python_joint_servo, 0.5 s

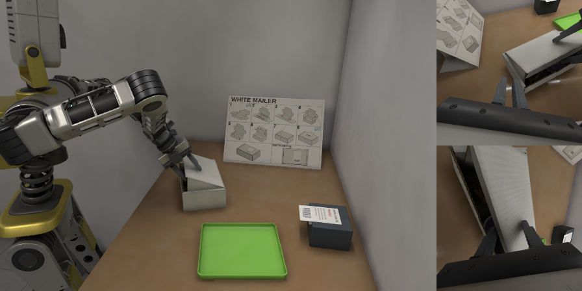R joints 109 -2 -127 102 66 -61 28, 461 20 104, 55 -4 -83, 83 -6 55, 53. L joints 51 72 -72 133 29 -46 32, 442 197 131, 70 -31 -64, -60 -75 -29, 13. Torso joints 467. Base. Camera 336 -946 641, 21 89 -41, 97 -23 -1
right.servo_j([1.907, -0.030, -2.222, 1.780, 1.157, -1.062, 0.494])
right.gripper.move(0.053)
left.servo_j([0.886, 1.262, -1.265, 2.318, 0.507, -0.801, 0.559])
left.gripper.move(0.013)
torso.move(0.467)
base.move(0.000, 0.000, 0.000)

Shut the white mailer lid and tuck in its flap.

right.servo_j([1.810, 0.076, -2.065, 1.544, 1.693, -1.098, -0.086])
right.gripper.move(0.070)
left.servo_j([1.251, 1.024, -1.327, 1.968, 1.281, -1.185, -0.304])
